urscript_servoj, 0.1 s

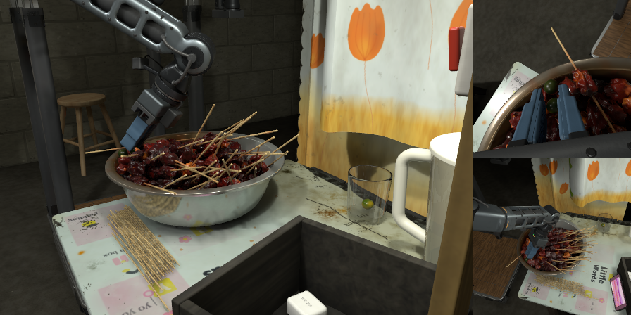R joints 54 101 -121 114 91 -95 18, 676 -179 132, -38 -49 -78, -66 74 -14, 18. Torso joints 169. Camera 1473 -416 393, -80 49 -35, 52 85 -1
servoj([0.9370, 1.7578, -2.1171, 1.9869, 1.5928, -1.6647, 0.3177])
rq_move(205)
set_torso([0.169])

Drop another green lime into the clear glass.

servoj([0.9422, 1.8128, -2.0814, 2.0116, 1.6376, -1.6789, 0.2953])
rq_move(210)
